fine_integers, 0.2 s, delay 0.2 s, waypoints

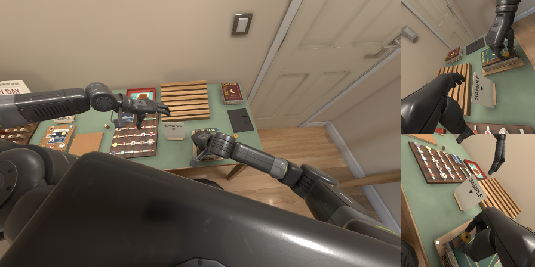R 281 97 77, -1 0 -100, 58 81 0, 9, tips 15 29 124, 15 63 125, 6 43 66, -10 40 59, -21 40 53. L 308 314 165, 0 -1 -100, -72 69 -1, 96, tips 15 23 116, 22 -117 117, 4 -117 119, -13 -118 115, -28 -113 96. Base. Head 17 62. Camera 52 21 670, 45 14 -88, 29 -96 0
28091,9741,7668,-9573,-29860,12,933,1470,2872,12374,1548,6273,12517,640,4337,6610,-985,4042,5870,-2135,4002,5340,30801,31361,16454,12333,-28862,126,9600,1517,2324,11650,2152,-11679,11730,443,-11722,11879,-1271,-11759,11469,-2797,-11314,9586,0,0,0,2953,10805

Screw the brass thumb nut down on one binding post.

27975,9852,7921,-15985,-27075,-66,941,1427,2809,12379,1546,6373,12517,643,4336,6683,-984,3980,5890,-2158,3980,5354,30809,31336,16471,12334,-28869,134,9600,1510,2334,11644,2146,-11684,11725,444,-11779,11804,-1260,-11681,11557,-2820,-11428,9478,36,8,-1,2949,10801
